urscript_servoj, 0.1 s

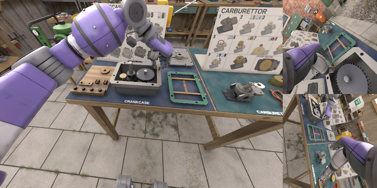R joints 80 137 -31 129 -47 46 137, 348 -386 242, 27 -32 -91, 76 65 0, 96, tips 15 -12 123, 21 106 124, 4 106 125, -13 107 122. L joints 110 24 -63 89 86 -74 -32, 564 -24 98, 20 0 -98, -4 100 -1, 9, tips 15 -30 124, 15 -64 126, 6 -44 71, -10 -40 65. Torso joints 342. Base. Camera 186 10 353, 63 8 -77, 13 -99 0
servoj([1.4012, 2.3961, -0.5494, 2.2521, -0.8285, 0.8073, 2.3984]) # right
rq_move(0) # right
set_thumb([0.015, -0.012, 0.123]) # right
set_index([0.021, 0.106, 0.124]) # right
set_middle([0.004, 0.106, 0.125]) # right
set_ring([-0.013, 0.107, 0.122]) # right
servoj([1.9167, 0.4265, -1.0913, 1.5516, 1.4987, -1.2835, -0.5535]) # left
rq_move(231) # left
set_thumb([0.015, -0.030, 0.124]) # left
set_index([0.015, -0.064, 0.126]) # left
set_middle([0.006, -0.044, 0.071]) # left
set_ring([-0.010, -0.040, 0.065]) # left
set_torso([0.342])
set_base([0.000, 0.000, 0.0000])

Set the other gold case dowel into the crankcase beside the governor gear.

rq_move(230) # left
set_thumb([0.015, -0.029, 0.124]) # left
set_index([0.015, -0.065, 0.126]) # left
set_middle([0.006, -0.044, 0.074]) # left
